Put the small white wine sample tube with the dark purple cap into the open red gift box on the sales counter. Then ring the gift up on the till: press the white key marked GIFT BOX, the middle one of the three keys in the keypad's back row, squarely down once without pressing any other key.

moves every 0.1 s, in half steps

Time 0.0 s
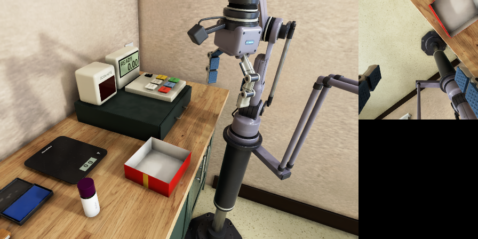C534 R527557357500600500459500591106

hold
R488504499
R472512498499498502496
R450526495498496503500
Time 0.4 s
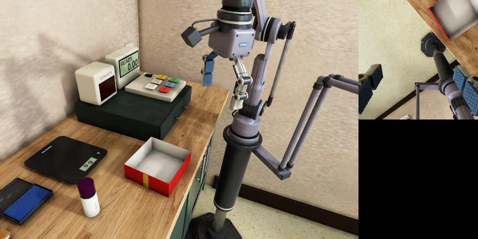C534 R523559357499600499458500591102

R426536490497494505500
R410542489497492505500
R403546489497492508495
R402546487497492508500
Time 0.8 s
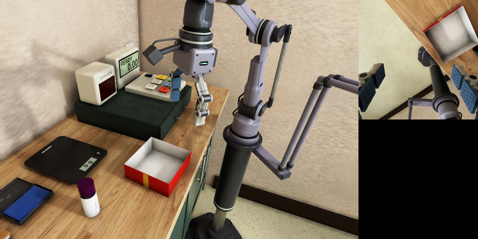C534 R504568354495600497453501588097

R402546487497492508497
R402546487495492507500
R400548489495492507497
R402548487497492508500
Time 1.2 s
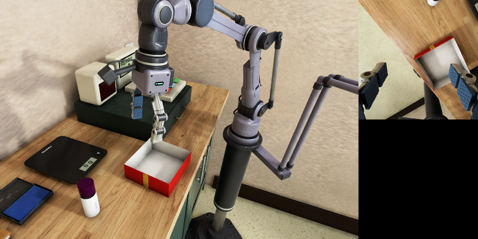C534 R484578352492599494448501586091

R404550487497494508497
R407556486497494508500
R411562487495492507500
R420568486495492507500
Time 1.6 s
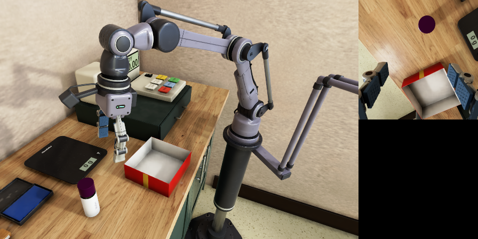C534 R464590349487599491444501583088

R431574486497492508497
R452566488498494506500
R474552492498496503500
R488532496498498503500
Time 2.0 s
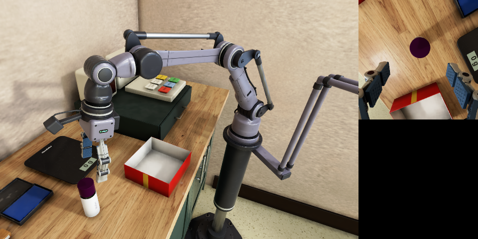C534 R453605346484598488440500580085

R496512499
R500502500500500500500
hold
R500500500500500500497
R498508499
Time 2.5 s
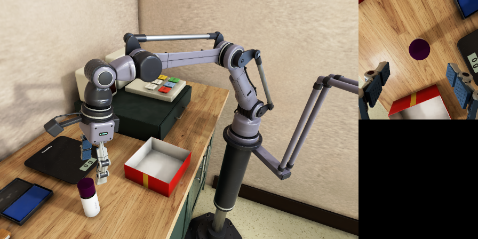C534 R452606346483598487439500580084

R495522497500500500495
R490538493
R487552494500500500496
R487558494
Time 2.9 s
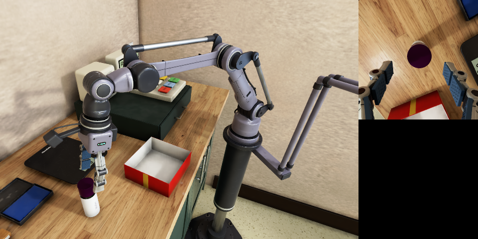C534 R451612345483598487439500580077

R489556492500500500497
R489552492
R490548493
R493542495
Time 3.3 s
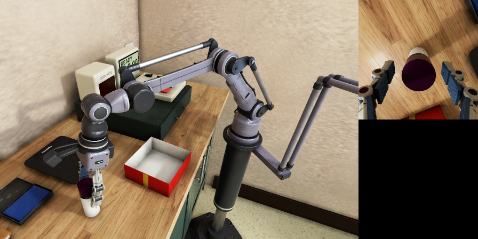C534 R449624344483598487439500580072

R493534495
R495522497
R498510499500500500497
hold
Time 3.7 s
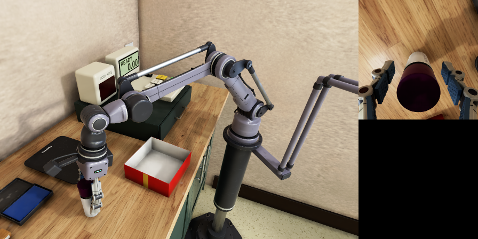C534 R447631343483598487439500580071

R500500500500500500462
hold
hold
hold
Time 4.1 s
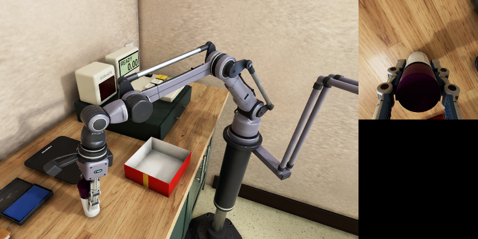C534 R447631343483598487439500580037

hold
R500500500500500500494
hold
hold
R500482500
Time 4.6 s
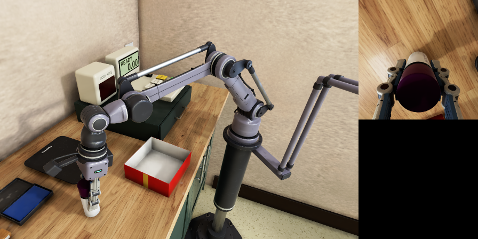C534 R447631343483598487439500580037

R500462500500502500500
R503440502
R508424506
R519418518500502500500
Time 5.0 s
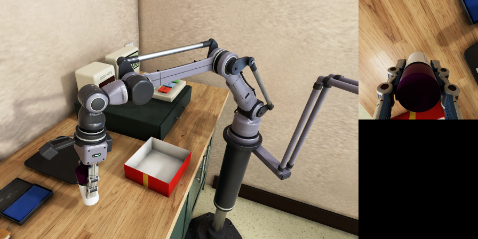C534 R449616344483598488440500580037

R533422530
R548438546500502500500
R560458557500502500500
R569480565500502500500
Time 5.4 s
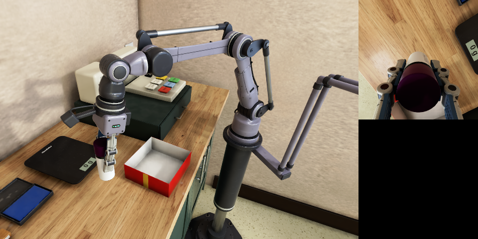C534 R458605353483598488441500581037

R574494569500502500500
R574498569
R575500567501502498500
R574500569
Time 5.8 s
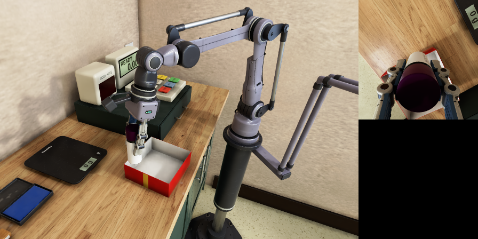C534 R476604370483598488443500582037

R572502568501502498500
R565512560
R555524551500502500500
R536532532
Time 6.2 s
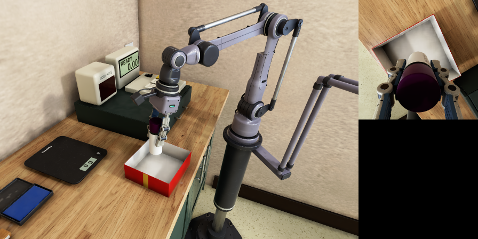C534 R489608382482598488444500583037

R517532514501502498500
R504518505
hold
R500500500
hold
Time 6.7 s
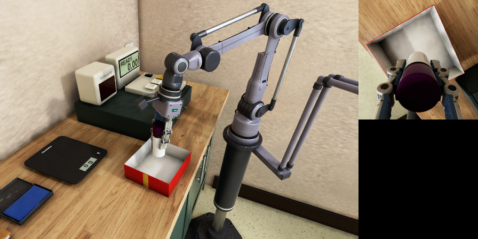C534 R490612383483598488444500583037

R500502500
R500514500
R498530499
R498548499
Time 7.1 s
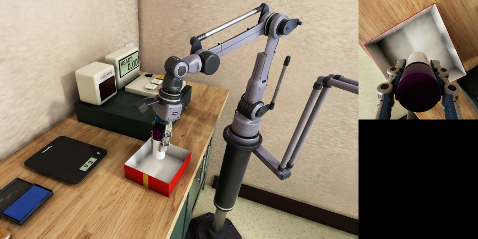C534 R490615383483598488444500583037

R500558500
R500550500
R500538500
R500530500
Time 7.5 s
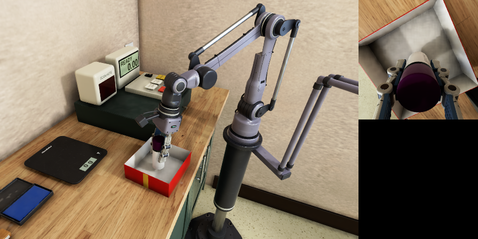C534 R490626383483598488444500583037

R500524500
R500514500
R500506500500500500531
hold
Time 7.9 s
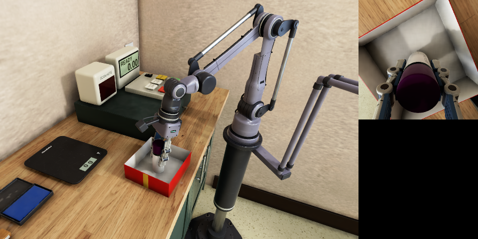C534 R490630383483598488444500583040

hold
hold
hold
hold
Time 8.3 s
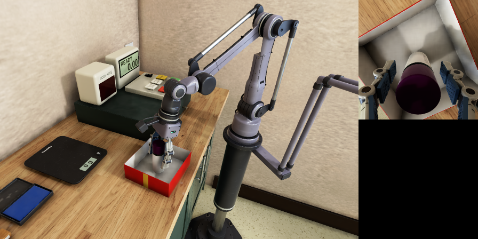C534 R490630383483598488444500583068

R503480502
R508458506
R513434509
R515414513500504500492
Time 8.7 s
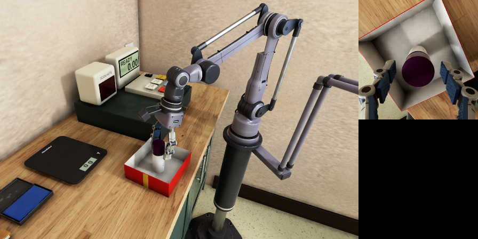C534 R492619385483598488445500583068

R514404525500514497500
R512406542501524496487
R506424568502528494500
R499448589500530493493
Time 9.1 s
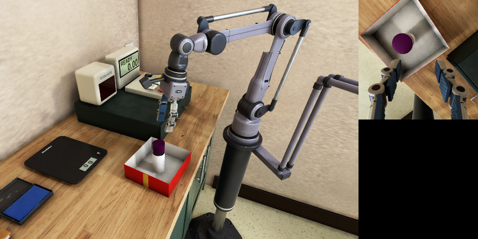C534 R494601396485599492460502592050

R490472602499530494500
R485486609501530496493
R484492611502530494500
R482494609502530494492
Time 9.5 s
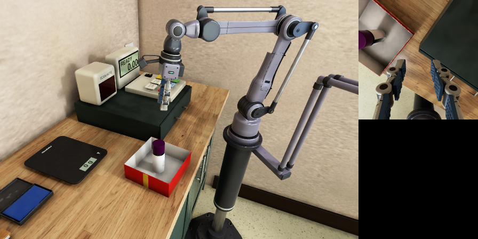C534 R491597420488599494481504598036

R482494609502528494500
R484494611502528494493
R484494611502530494500
R482494609503530492492
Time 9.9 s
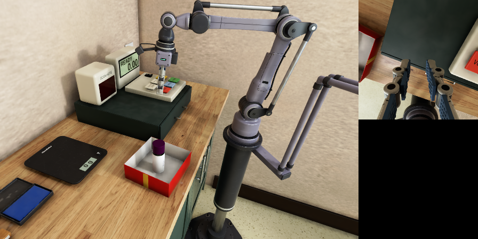C534 R488596441491599496501504600025

R482496609503530492500
R482496609502530494493
R484494611502528494500
R482494609502528494496
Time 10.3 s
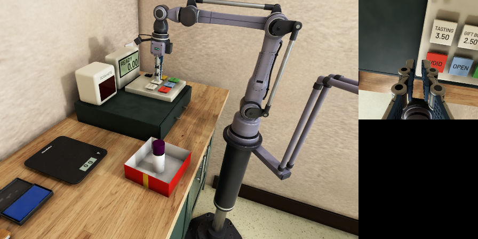C534 R483594468496600498525503597007

R482496609502530494500
R484500603503528495495
R487520586503522495500
R490540564502514497500
